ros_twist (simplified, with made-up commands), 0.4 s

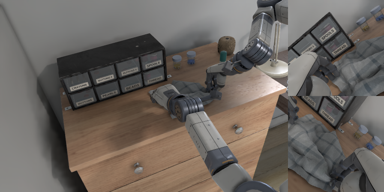R 365 -215 21, 12 7 -99, 76 -65 5, 0, tips 15 44 122, 20 55 126, 4 50 124, -13 48 122, -28 50 109. L 515 -121 24, 23 -36 -90, -52 74 -43, 34, tips 15 -23 124, 21 -73 125, 4 -73 125, -12 -73 122, -28 -75 109. Camera 386 472 558, 26 -74 -62, -96 -24 -12

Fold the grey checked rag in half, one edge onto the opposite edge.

right_twist: {linear: {x: -0.003, y: -0.005, z: -0.002}, angular: {x: 0.00, y: 0.00, z: 0.00}}
right_gripper: {position: 0.000}
right_thumb: {thumb_x: 0.000, thumb_y: 0.000, thumb_z: 0.000}
right_index: {index_x: 0.000, index_y: 0.000, index_z: 0.000}
right_middle: {middle_x: 0.000, middle_y: 0.000, middle_z: 0.000}
right_ring: {ring_x: 0.000, ring_y: 0.000, ring_z: 0.000}
right_little: {little_x: 0.000, little_y: 0.000, little_z: 0.000}
left_twist: {linear: {x: 0.000, y: 0.000, z: 0.000}, angular: {x: 0.00, y: 0.00, z: 0.00}}
left_gripper: {position: 0.044}
left_thumb: {thumb_x: 0.000, thumb_y: 0.004, thumb_z: 0.000}
left_index: {index_x: 0.000, index_y: 0.000, index_z: 0.000}
left_middle: {middle_x: 0.000, middle_y: 0.000, middle_z: 0.000}
left_ring: {ring_x: 0.000, ring_y: 0.000, ring_z: 0.000}
left_little: {little_x: 0.000, little_y: 0.000, little_z: 0.000}
